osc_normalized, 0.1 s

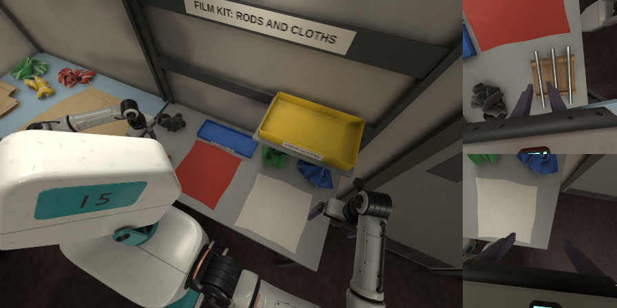R 351 -503 212, 0 0 -100, 0 -100 0, 128. L 404 338 95, -1 -1 -100, -100 9 0, 36. Base. Camera 77 -259 973, 44 22 -87, 43 -90 -1

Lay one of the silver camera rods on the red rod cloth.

[0.000, 0.000, 0.000, 0.000, 0.000, 0.000, -1.00, 0.003, 0.013, -0.063, 0.000, 0.000, 0.000, 0.44, 0.000, 0.000, 0.000]
